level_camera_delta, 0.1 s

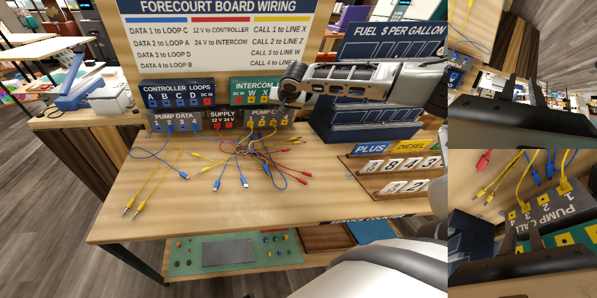R 224 325 570, 16 80 57, -96 -1 28, 24. L -463 230 160, -26 76 59, -92 0 -40, 27. Base. Head -23 43. Camera 470, 0 68 73, 100 0 0

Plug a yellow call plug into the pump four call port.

R507485495497519501500 L500500500 B500500500
